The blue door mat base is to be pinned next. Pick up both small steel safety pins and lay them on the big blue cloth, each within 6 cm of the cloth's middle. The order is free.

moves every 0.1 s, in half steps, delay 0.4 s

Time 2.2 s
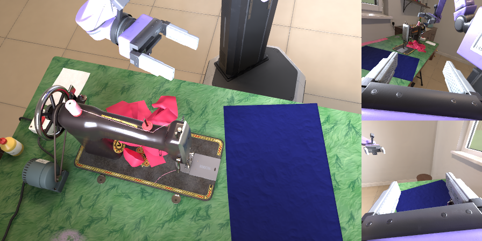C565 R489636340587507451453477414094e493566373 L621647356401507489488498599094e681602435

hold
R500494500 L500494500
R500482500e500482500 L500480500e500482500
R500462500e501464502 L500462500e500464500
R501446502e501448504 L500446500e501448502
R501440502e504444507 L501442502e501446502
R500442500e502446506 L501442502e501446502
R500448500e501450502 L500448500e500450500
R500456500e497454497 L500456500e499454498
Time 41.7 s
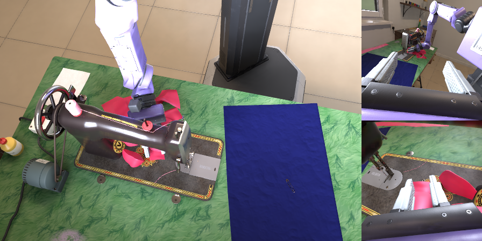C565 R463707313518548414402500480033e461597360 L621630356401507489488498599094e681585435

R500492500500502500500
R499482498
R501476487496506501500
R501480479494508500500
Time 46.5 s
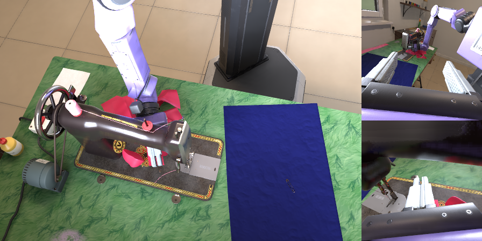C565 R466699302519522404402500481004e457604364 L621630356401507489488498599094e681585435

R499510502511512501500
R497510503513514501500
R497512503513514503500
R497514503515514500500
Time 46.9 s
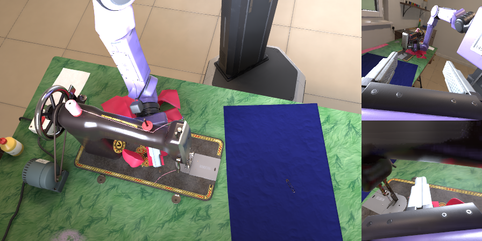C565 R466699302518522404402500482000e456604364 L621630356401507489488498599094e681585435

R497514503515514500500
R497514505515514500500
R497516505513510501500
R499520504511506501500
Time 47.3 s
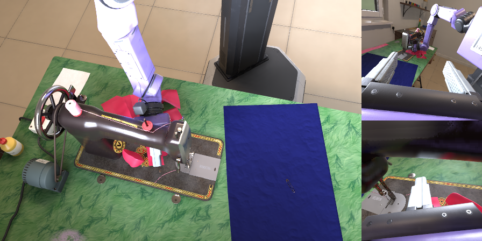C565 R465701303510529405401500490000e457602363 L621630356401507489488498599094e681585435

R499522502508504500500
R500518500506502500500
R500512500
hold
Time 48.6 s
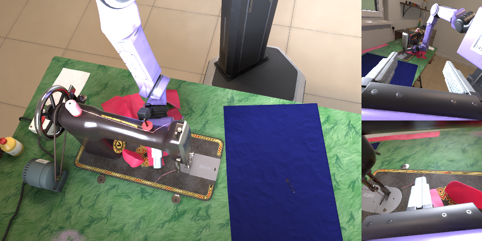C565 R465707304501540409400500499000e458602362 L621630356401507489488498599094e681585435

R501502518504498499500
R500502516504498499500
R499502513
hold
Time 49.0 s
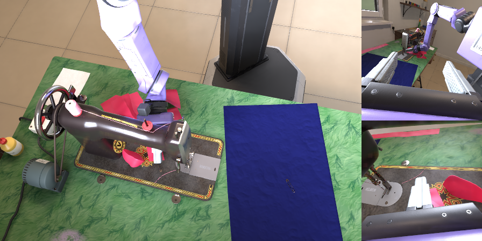C565 R465707308502543410400500498000e459600362 L621630356401507489488498599094e681585435

hold
hold
R500492500
R499482496
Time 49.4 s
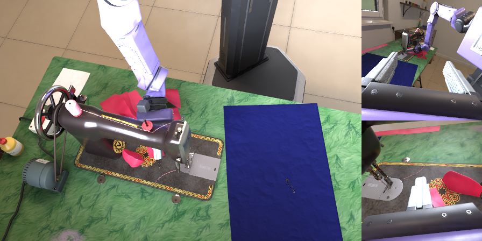C565 R465707310503544410400500497000e459599361 L621630356401507489488498599094e681585435

R502476485496502501500
R502476475494502502500
R503488470494502500500
R500498469494500500500
R501506479
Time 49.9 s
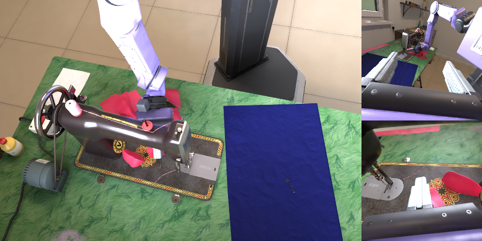C565 R465706310503544410400500497000e460598361 L621630356401507489488498599094e681585435

hold
hold
R500498500
hold
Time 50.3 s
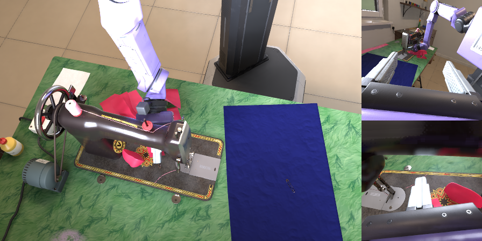C565 R465703305502541409400500498000e460597361 L621630356401507489488498599094e681585435

R500500500500500500514
R500506500
R502510499
R502514499
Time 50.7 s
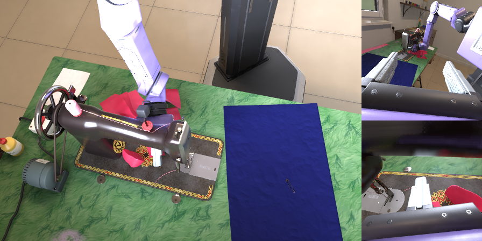C565 R465704304502540408400500498000e460598361 L621630356401507489488498599094e681585435

R502514499
R500514500
R500512500
hold
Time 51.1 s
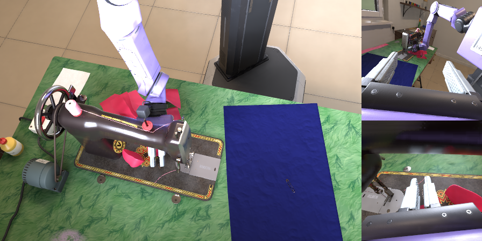C565 R465705304502540408400500498014e459599361 L621630356401507489488498599094e681585435

hold
hold
R500502500500500500493
hold
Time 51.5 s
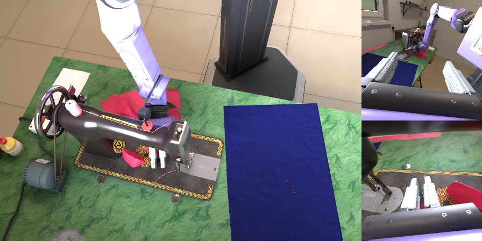C565 R465707304502540408400500498014e458602362 L621630356401507489488498599094e681585435

hold
hold
hold
hold
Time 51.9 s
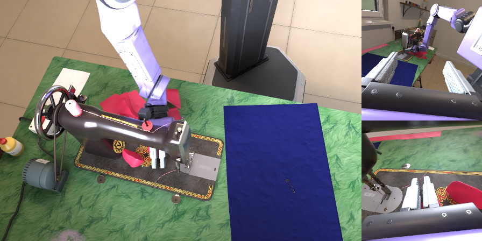C565 R465707304502540408400500497005e458602362 L621630356401507489488498599094e681585435

R498494501
R498486501
R499476502
R499470504
R498464509500496500500
R496460509500494500500
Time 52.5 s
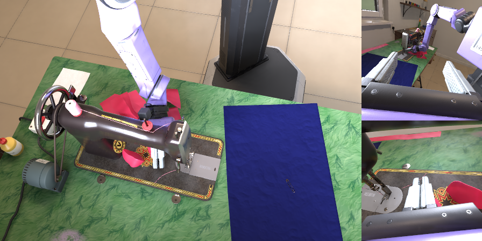C565 R465707304502540408400500498006e458602362 L621630356401507489488498599094e681585435

R494464510500494500500
R494470508
R497482505500498500500
R499492502500498500500
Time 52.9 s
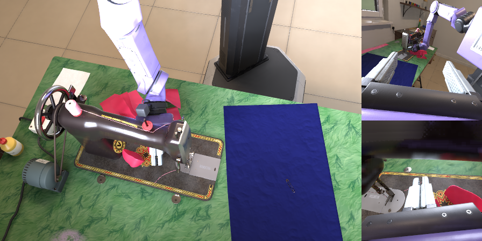C565 R465702305503540408400500497006e460596360 L621630356401507489488498599094e681585435

hold
hold
R501496518500498500500
R502490541500496500500
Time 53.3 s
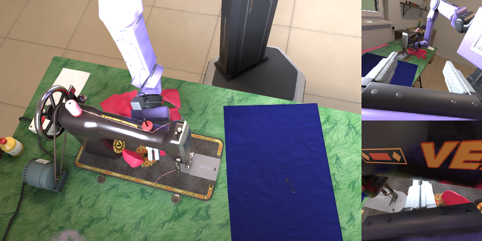C565 R464697306505540409400500494006e463590359 L621630356401507489488498599094e681585435

R509482574502492501500
R520478594502488501500
R547482601502482501500
R575488588504478501500
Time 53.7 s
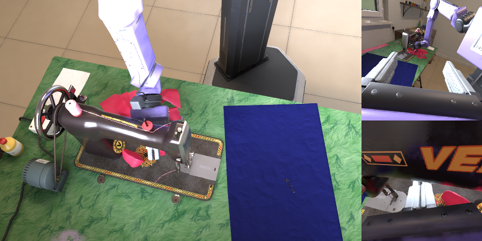C565 R464696307506540409400500493006e464590359 L621630356401507489488498599094e681585435

R602496552504474501500
R621502514504472501500
R632506482505472503500e522498480
R632508468507474502500
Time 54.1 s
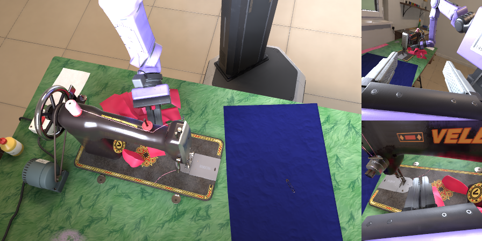C565 R467693322512542410401499486006e465587359 L621630356401507489488498599094e681585435

R624510453507476502500
R620512444506478500500
R610512430504480501500
R604514423504480501500
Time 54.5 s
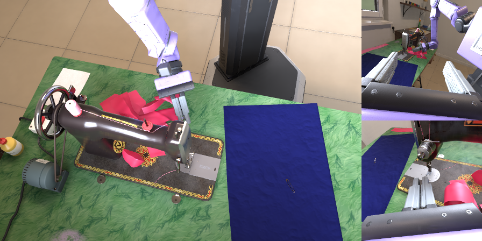C565 R488693328526545414404499471006e467586358 L621630356401507489488498599094e681585435

R598514415504482501500e524516473
R595514411504482501500
R592514408504484501500
R591514406505484503500
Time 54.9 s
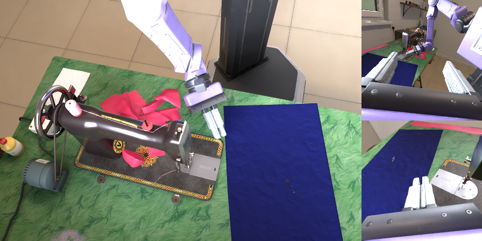C565 R510695318536548420409499458006e470588354 L621630356401507489488498599094e681585435

R589514406505484503500e567516456
R588516411504484501500e575514456
R579526422504486501500
R562536438504488501500
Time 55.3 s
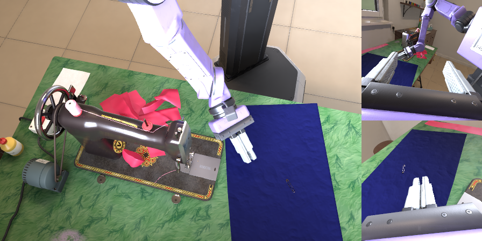C565 R527698302544550425414499448006e474592349 L621630356401507488488498599094e682584435

R536542464
R514540484
R501528498
hold
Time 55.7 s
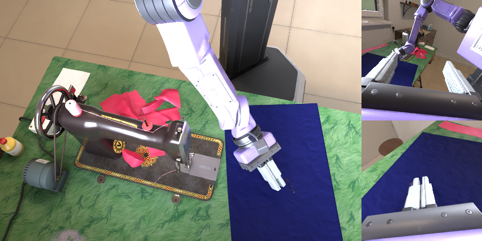C565 R543701286551552431420500440006e487596342 L621630356401507489488498599094e681585435

hold
hold
R499500498500500500512
hold
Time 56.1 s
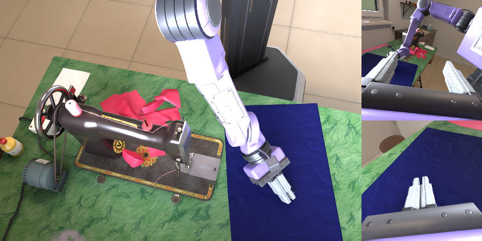C565 R548708282553553434422500438006e493602338 L621630356401507489488498599094e681585435

hold
hold
hold
hold
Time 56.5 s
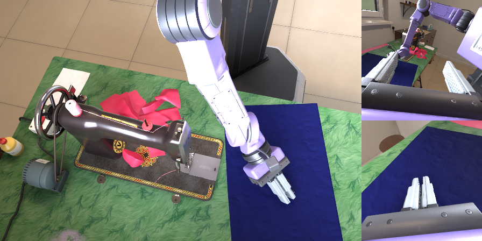C565 R548709282553553434422500438018e493602338 L621630356401507489488498599094e681585435

R500492500
R500478500
R500452500
R501428502
R500408500
R500404500
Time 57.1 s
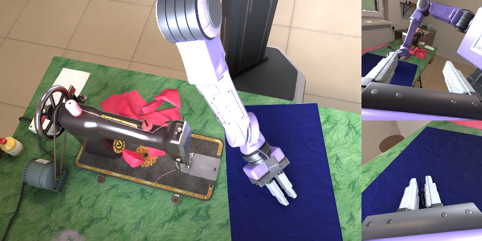C565 R548708282553553434422500438018e493602338 L621630356401507489488498599094e681585435

R500416500
R500438500
R502462499
R501482498
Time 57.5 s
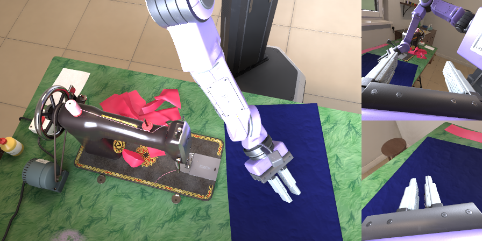C565 R548697282553553434422500438018e489593341 L621630356401507489488498599094e681585435

hold
hold
hold
hold
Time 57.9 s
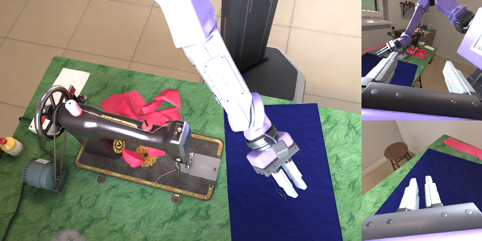C565 R548684282553553434422500438018e486583346 L621630356401507489488498599094e681585435

R488502516500502500500
R473504532500506500500
R451508556502510499500
R434512573502512499500
R422516589502514501500
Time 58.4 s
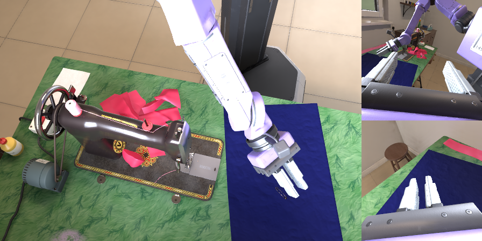C565 R548684281553553434422500438018e486582346 L621630356401507489488498599094e681585435

R417518594501514502500
R416518596502516501500
R417518596502516499500
R415518594502516499500
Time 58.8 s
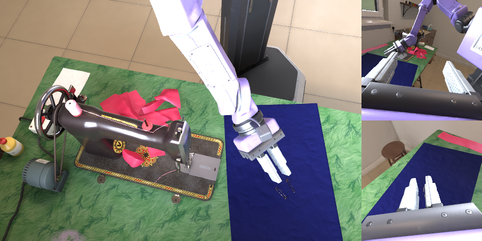C565 R538685292549554431418501443018e481581349 L621630356401507489488498599094e682585435

R413518593502516501500
R407518588502520501500
R402518585502524501500
R397520581502528501500
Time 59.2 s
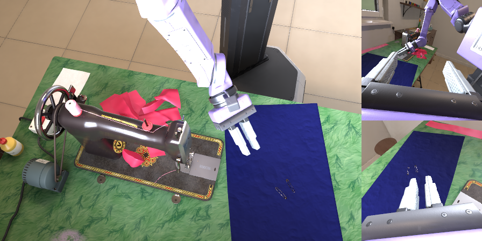C565 R523688309541555427413501451018e474579355 L621630356401507489488498599094e682585435

R391522574502530501500
R385522567504536501500
R382524562505538503500
R385530557505538503500
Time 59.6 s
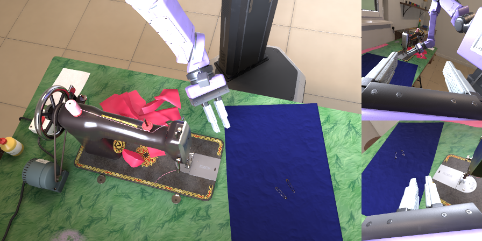C565 R506692325532556424407501462018e470579359 L621630356401507489488498599094e682585435

R395538550505534503500
R423552537502524501500
R454562522502514501500
R480558509
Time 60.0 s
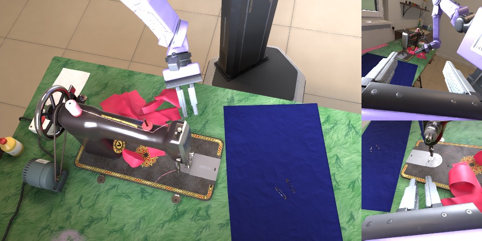C565 R485696337514559420401501483018e465582361 L621630356401507489488498599094e682585435

R492542502
R496522501500494500500
R498508501500488500500
R497500497500482500500
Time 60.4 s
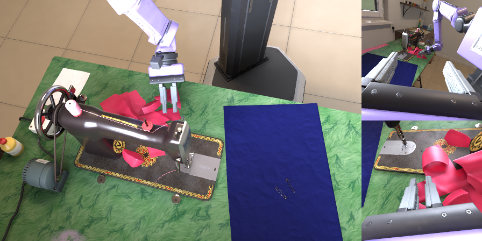C565 R472705344503560420400500497018e460591363 L621630356401507489488498599094e682585435

R497500495501480502500
R494500493500478500500
R495500495502478499500
R495500495500478500500
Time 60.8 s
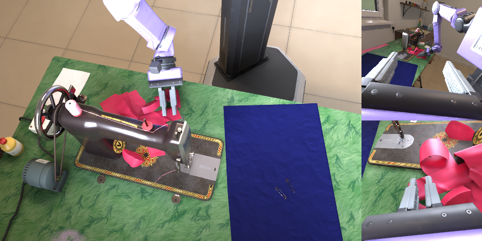C565 R472709344506560420400500493018e457596364 L621630356401507489488498599094e681585435

R497500497500476500500
R497500497500476500500
R495500495500476500500
R495500495500478500500
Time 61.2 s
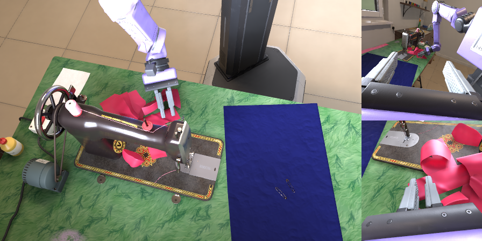C565 R471709343517560422402500479018e458595363 L621630356401507489488498599094e681585435

R495500495500478500500
R497500497500480500500
R498502499500484500500
hold
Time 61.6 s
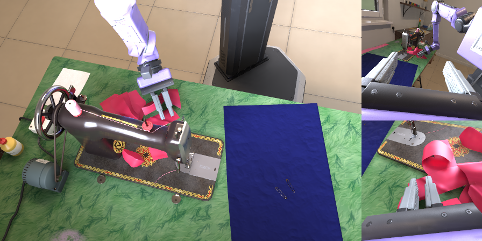C565 R470709342528560425406500465018e459595363 L621630356401507489488498599094e681585435

hold
hold
R498482501
R495462503
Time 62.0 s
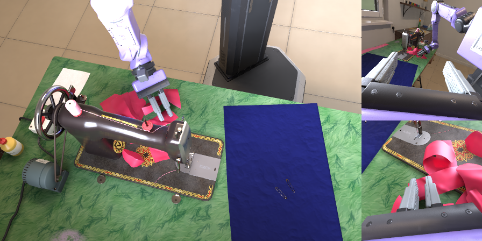C565 R470709341537560429411500454018e460595362 L621630356401507489488498599094e681585435

R479440514500504500500
R460438527500510500500
R429452545500518500500
R403476556500522500500
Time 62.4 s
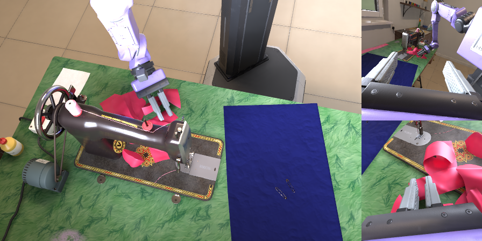C565 R469708342537560429411500454018e460595362 L621630356401507489488498599094e682585435

R394502561500524500500
R403520554500522500500
R433542538
R464554520
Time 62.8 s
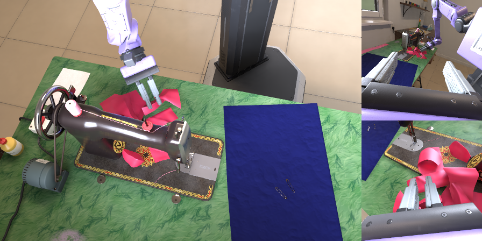C565 R461698347532560427408500460018e463587361 L622630356401507489488498599094e682585435

R487554505
R498540499500502500500
R502522493500504500500
R507508488500506500500
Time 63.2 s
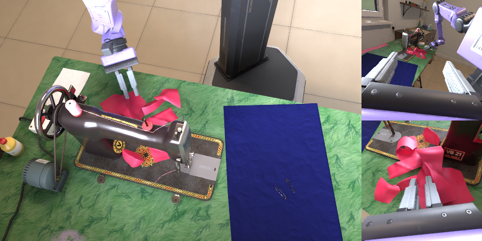C565 R445702356524560424404500470018e458594365 L621630356401507489488498599094e682585435

R510500483500508500500
R511498480500508500500
R510500483500508500500
R509500485501506502500
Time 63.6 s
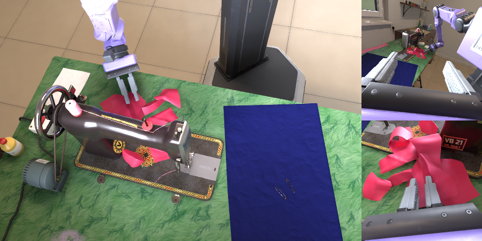C565 R444709355523560423404500472018e454601367 L621630356401507489488498599094e682585435

R506500490500504500500
hold
hold
hold
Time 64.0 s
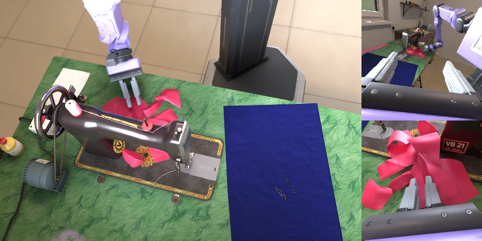C565 R446709352519560422403500477018e455599367 L621630356401507489488498599094e681585435

R500486500
R500470500
R501448502
R503434503
R502420506
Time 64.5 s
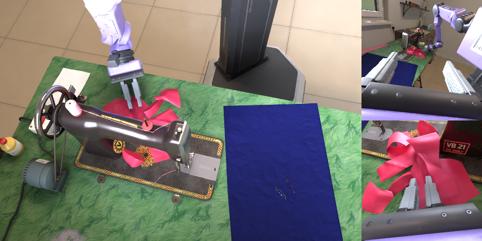C565 R446709351518560422402500478018e455599366 L621630356401507489488498599094e681585435

R502412508
R503412510e541438483
R504418509
R504436507
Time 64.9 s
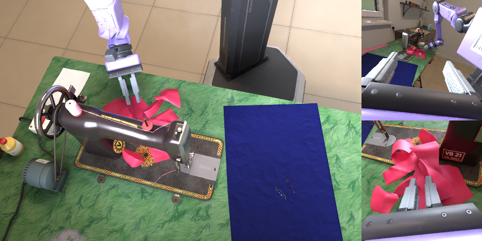C565 R447701351518560422402500478018e458592364 L621630356401507489488498599094e681585435

R502454506
R501476504
hold
hold
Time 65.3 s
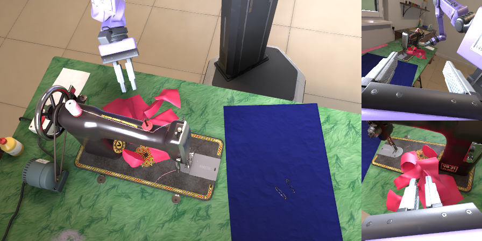C565 R447685353518560422402500478018e466581362 L621630356401507489488498599094e682585435

hold
hold
hold
hold
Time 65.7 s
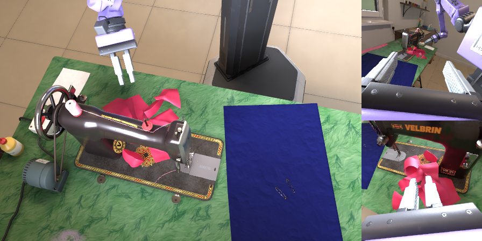C565 R447679354518560422402500478018e469577361 L621630356401507489488498599094e682585435

hold
hold
hold
hold
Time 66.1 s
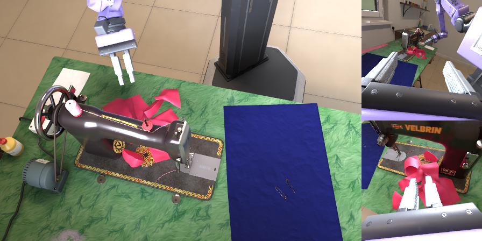C565 R447679354518560422403500478018e469577361 L621630356401507489488498599094e682585435

hold
hold
hold
hold
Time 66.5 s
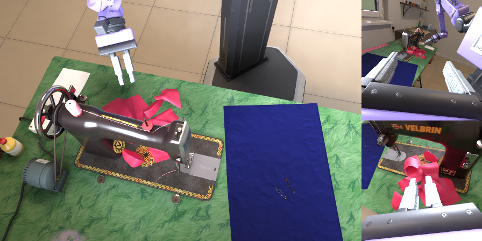C565 R447679354518560422403500478018e469577361 L621630356401507489488498599094e682585435

done
